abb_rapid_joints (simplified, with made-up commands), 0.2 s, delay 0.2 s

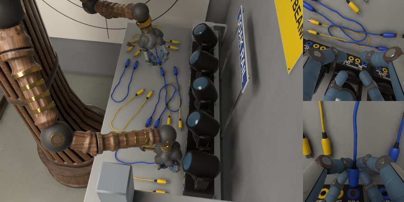R joints 64 47 -96 78 46 -73 -23, 667 -397 71, 9 0 -100, 71 71 6, 20, tips 0 -14 178, 17 3 178, 2 25 178, -22 -3 177. L joints 72 19 -101 124 13 -99 10, 563 97 255, 34 -10 -94, -83 44 -35, 43, tips 0 32 179, 31 0 178, 0 -31 178, -31 0 179. Torso joints 655. Base. Camera 632 -955 1391, -5 57 -82, 99 12 2
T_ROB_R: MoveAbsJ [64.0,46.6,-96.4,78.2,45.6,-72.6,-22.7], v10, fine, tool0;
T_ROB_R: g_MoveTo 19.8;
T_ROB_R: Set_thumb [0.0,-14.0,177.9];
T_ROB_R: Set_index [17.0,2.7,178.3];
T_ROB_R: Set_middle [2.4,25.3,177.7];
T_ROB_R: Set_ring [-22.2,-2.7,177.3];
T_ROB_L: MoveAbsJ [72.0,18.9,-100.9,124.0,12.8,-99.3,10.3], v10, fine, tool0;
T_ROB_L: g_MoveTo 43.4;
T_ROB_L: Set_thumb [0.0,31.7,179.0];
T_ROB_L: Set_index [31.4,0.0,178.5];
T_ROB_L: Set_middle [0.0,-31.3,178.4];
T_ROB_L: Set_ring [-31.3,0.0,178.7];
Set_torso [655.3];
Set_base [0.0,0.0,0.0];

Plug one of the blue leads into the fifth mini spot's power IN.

T_ROB_R: MoveAbsJ [64.0,46.4,-96.3,77.7,44.5,-70.4,-23.7], v50, fine, tool0;
T_ROB_R: g_MoveTo 4.8;
T_ROB_R: Set_thumb [0.0,-4.8,172.9];
T_ROB_R: Set_index [1.2,0.2,169.8];
T_ROB_R: Set_middle [0.2,11.6,171.1];
T_ROB_R: Set_ring [-10.3,0.3,171.3];
T_ROB_L: g_MoveTo 43.2;
T_ROB_L: Set_thumb [0.0,31.8,179.0];
T_ROB_L: Set_index [31.7,0.0,178.6];
T_ROB_L: Set_middle [0.0,-31.7,178.6];
T_ROB_L: Set_ring [-32.0,0.0,178.5];
Set_base [-0.1,0.1,0.0];
